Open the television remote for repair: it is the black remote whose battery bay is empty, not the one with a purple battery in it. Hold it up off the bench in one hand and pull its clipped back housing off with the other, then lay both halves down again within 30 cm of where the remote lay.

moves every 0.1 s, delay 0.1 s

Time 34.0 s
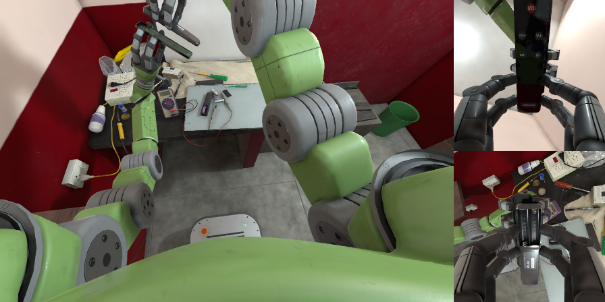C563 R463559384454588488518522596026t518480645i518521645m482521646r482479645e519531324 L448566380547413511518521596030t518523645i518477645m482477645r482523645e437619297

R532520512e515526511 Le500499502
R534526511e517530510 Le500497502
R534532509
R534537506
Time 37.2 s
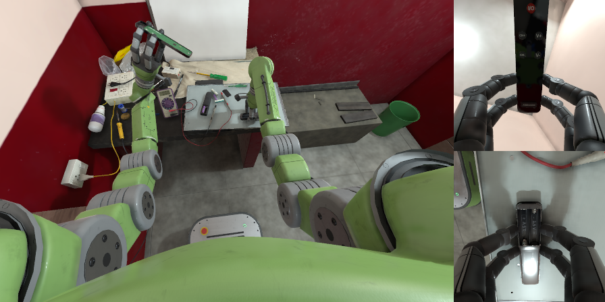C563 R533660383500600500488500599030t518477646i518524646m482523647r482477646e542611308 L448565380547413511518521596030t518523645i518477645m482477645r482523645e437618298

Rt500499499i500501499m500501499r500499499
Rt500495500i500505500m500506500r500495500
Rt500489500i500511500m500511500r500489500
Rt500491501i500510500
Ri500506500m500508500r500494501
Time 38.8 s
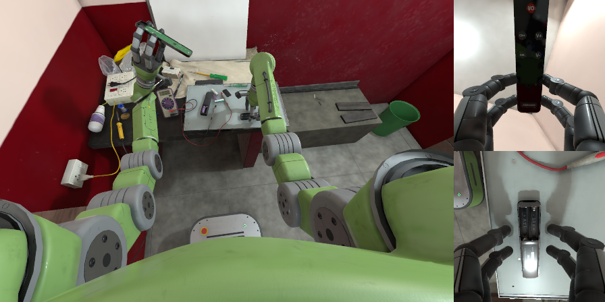C563 R533654383499600500489500599052t518466646i518534646m482534646r482465647e542609308 L448565380545411510520521596030t518523645i518477645m482477645r482523645e437617298

R498462500500503505500 L502498503500502496500
R496457499500503507500 L502499503500503495500
R494453499500504509500e505463503 L502498503500503494500e502495506
R492450499500505511500e506455501 L502499504499503494500e503496504
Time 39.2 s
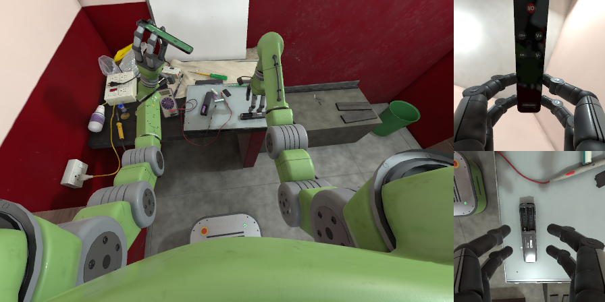C563 R531636384489599501494498600052t518466646i518534646m482534646r482465647e544597309 L449565382539408509525520595030t518523645i518477645m482477645r482523645e439616301

R489449498499506512500e506456500 L503498505499504494500e505491510
R487450498499506513500e506462501 L503498505500504494500
R486451498500506513500e505468501 L502498504500503494500e503490508
R484452498500507514500e504473501 L502499503499503495500e505495508
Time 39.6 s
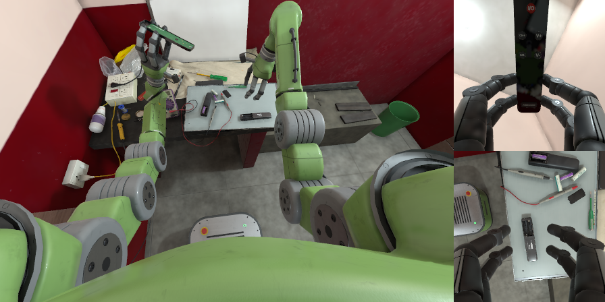C563 R525616383471596503504498600052t518466646i518534646m482534646r482465647e546582308 L450566385531405507532518593030t518523645i518477645m482477645r482523645e441614304

R481452497500507514500e503476501 L502499503500503495500
R480452497500506514500e502481503 L501498502500502496500
R478454497499506514500e501484503 L501498501500502497500
R476455497499507514500e500487503 L501498501500502498500
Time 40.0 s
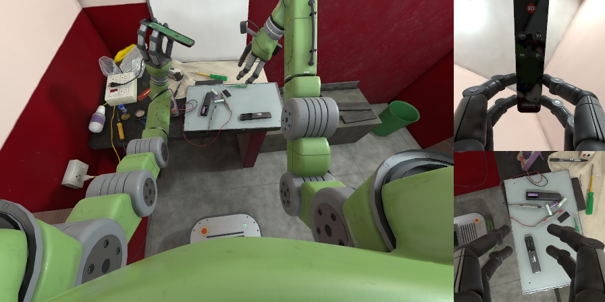C563 R516595383453588507514500599052t518466646i518534646m482534646r482465647e547573308 L450565386526404507536516592030t518523645i518477645m482477645r482523645e442611306

R473457496500507514500e498492503
R471458496500507514500e497494501
R470459496500507515500e496494501
R468460496501506515500e494496501
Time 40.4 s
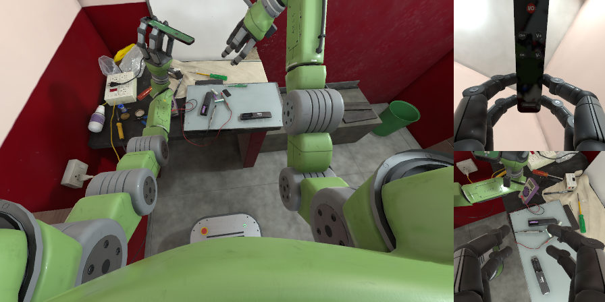C563 R503576382437576513524504597052t518466646i518534646m482534646r482465647e546568308 L450564387525403506537516591030t518523645i518477645m482477645r482523645e443611307

R465463496501506514500e492500502 Le500496501
R463466497500506513500
R461469498500506513500
R459472498500507513500
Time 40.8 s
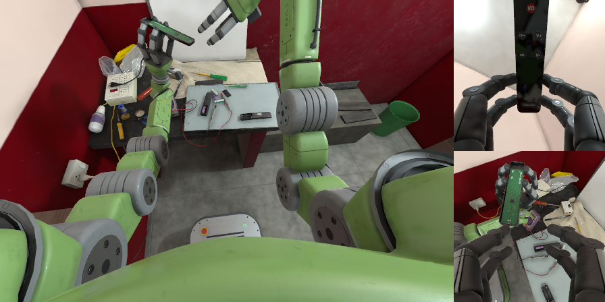C563 R486561382425563519532509594052t518466646i518534646m482534646r482465647e541568309 L450565387525403506537516591030t518523645i518477645m482477645r482523645e443610307

R458477498501506512500
R459485499501505511500
R462496500501504508500
R468506501501503506500t500502500i500499500m500499500r500502500
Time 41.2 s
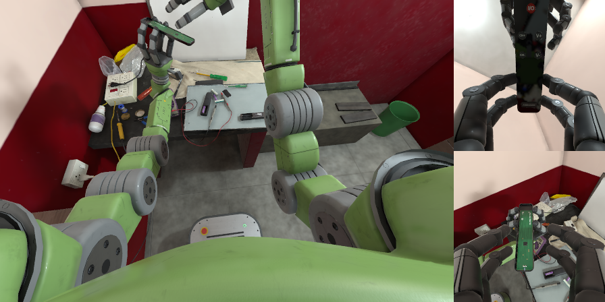C563 R469554382418551526537514592052t518466646i518534646m482534646r482465647e534571308 L450565387525403506537516591030t518523645i518477645m482477645r482523645e443610307

R477513501t500505499i500493499m500492499r500508499
R486516500500501502500t500502500i500498500m500498500r500502500 L501499498
R493514499t500506499i500492499m500492499r500509499
R497510498t500500501i500501501m500502501r500499501
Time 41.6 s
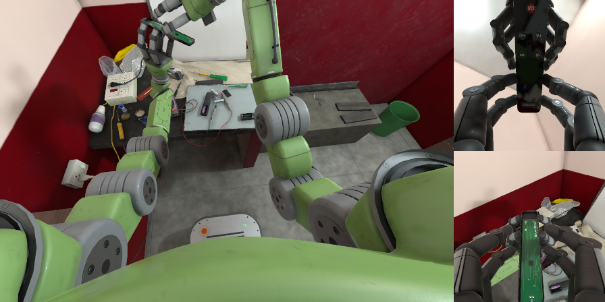C563 R461560383417548527538515591044t518469646i518530646m482529646r482470646e531576307 L450565387525403506537516591030t518523645i518477645m482477645r482523645e443611307

R499505498
hold
Rt500499500r500498500
Rt500503500i500497500m500497500r500504500
Rt500505500i500495500m500495500r500506500
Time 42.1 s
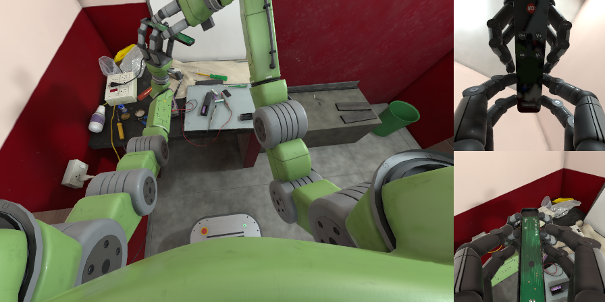C563 R461561383416548527538515591045t518470647i518530647m482531647r482469647e531577306 L450565387525403506537516591030t518523645i518477645m482477645r482523645e443611307

Rt500505500i500495500m500494500
Rt500505500i500495500m500494500r500506500
Rt500501499i500498499m500498499r500503499
Rt500509497i500486496m500485495r500515495
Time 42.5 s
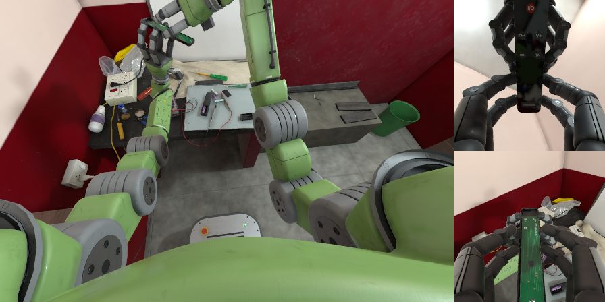C563 R461561383417548527538515591033t518476647i518525647m482526647r482475647e531577307 L450565387525403506537516591030t518523645i518477645m482477645r482523645e443611307

Rt500519492i500472488m500470487r500529487
Rt500528487i500462479m500458478r500541477
Rt500520490i500472484m500459479r500540478
Rt500486506i500519509m500497501r500500501
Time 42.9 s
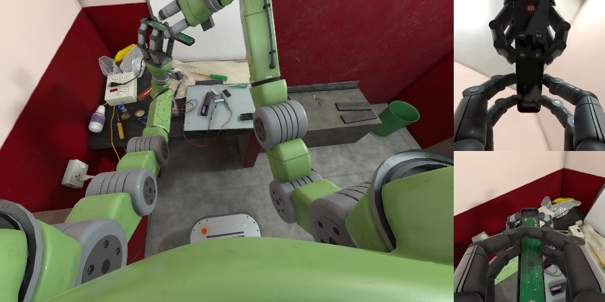C563 R461561383416548527538515591000t518492640i518502637m482524646r482478645e531577307 L450565387525403506537516591030t518523645i518477645m482477645r482523645e443611307

Ri500521509
Rt500486506
Rt500494502i500510503m500495500
Rm500494499r500503500
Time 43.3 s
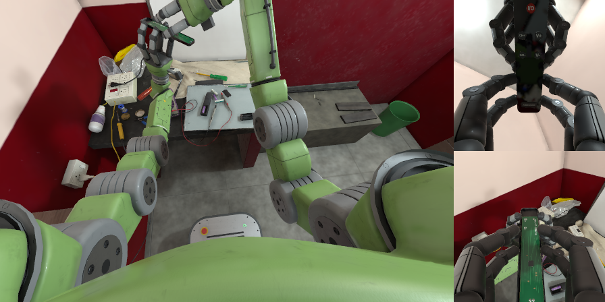C563 R461561383417548527538515591028t518477646i518521646m482526647r482475647e531577307 L450565387525403506537516591030t518523645i518477645m482477645r482523645e443611307

Rt500501500
Rt500501500m500493499r500504500 Lt500474488i500537481m500537481r500463481
Rr500505499 Lt500491497i500514496m500514496r500486496
Rm500492498 Lt500501500i500500501m500500501r500500501
Rr500506499 Lt500501500i500499500m500499500r500501500
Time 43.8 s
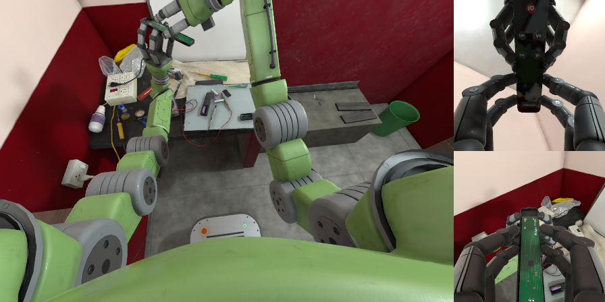C563 R461561383417548527538515591028t518478646i518522646m482525648r482475648e531577307 L450565387525403506537516591033t518524645i518475646m482476646r482524646e443611307

Rm500491497 Lt500502500i500499500m500499500r500501500
Rr500507498 Lt500502500i500499499m500499499r500501499
Lr500501499
Rm500491497r500508497 Lm500499499
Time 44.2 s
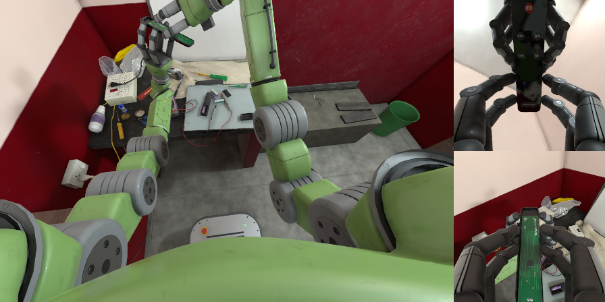C563 R461561383417548527538515591028t518478646i518522646m482524647r482475648e531577307 L450565387525403506537516591037t518526645i518473646m482474646r482526646e443611307

Rr500509497 Lt500502500i500498500m500498500r500502500
R501496499 Lt500507501i500492501m500493501r500507501
R502492499m500490497r500510497 Lt500507501i500491501m500492501r500508501
R503489499 Lt500506501i500494501
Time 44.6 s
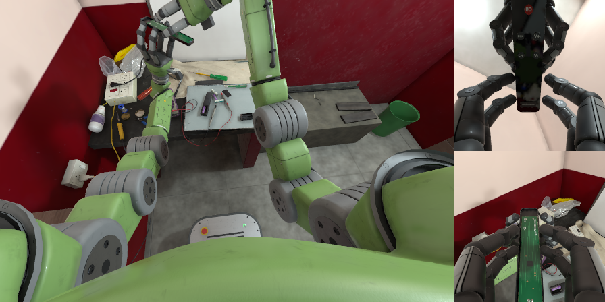C563 R461560383416548527538515591028t518478646i518522646m482524647r482475647e531576307 L450565387525403506537516591049t518532646i518467646m482469646r482531646e443611307

R504487499r500511497
R504486500 Lt500502500
R504487500m500489497
R503492499r500512497 Lr500501500
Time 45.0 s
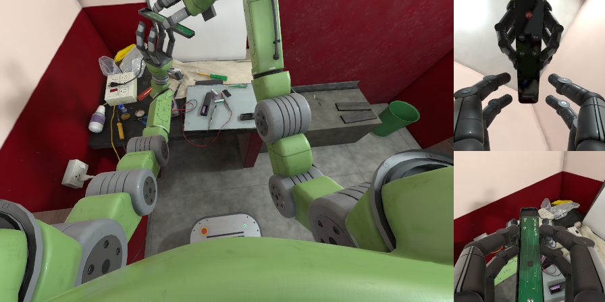C563 R462554383416548527538515591028t518478646i518522646m482524647r482475647e532572308 L450565387525403506537516591054t518535646i518465647m482466646r482534646e443611307

hold
Rm500488497r500513496
hold
Rr500514496
R504499497
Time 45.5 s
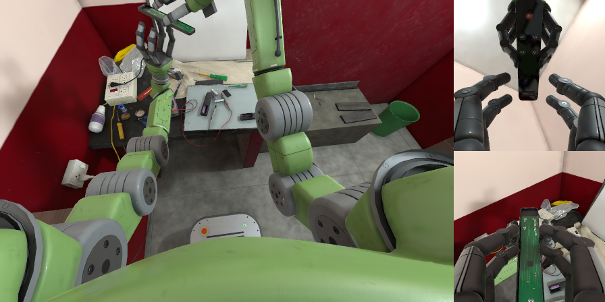C563 R463554383416548527538515591028t518478646i518522646m482524647r482476647e532572308 L450565387525403506537516591055t518535646i518465647m482466646r482535646e443611307

R509498496m500487496r500514496
R513498495m500486496
R516498495r500515496
R520501495
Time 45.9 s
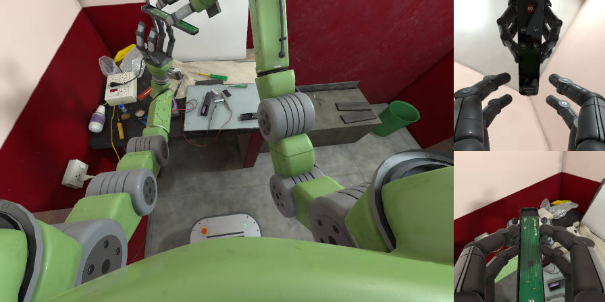C563 R466553382416548527538515591028t518478646i518522646m482524647r482476647e534573307 L450565387525403506537516591055t518535646i518465647m482466646r482535646e443611307

R524502496501499499500m500485496e511505499
R527506497r500516496e512505500
R530509499500499498500e514505499
R532514501500499498500m500484495r500516495e515506499
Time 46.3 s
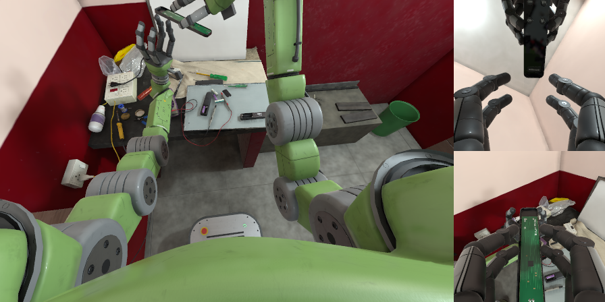C563 R477555381417548527538514591028t518478646i518522647m482524647r482476647e540575306 L450564387525403506537516591055t518535646i518465647m482466646r482535646e443611307

R533518503501499497500r500516495e515508500 Le500496501
R534522506501499497500m500483495
R534526508501499497500
R533530510500499497500m500482494r500517494
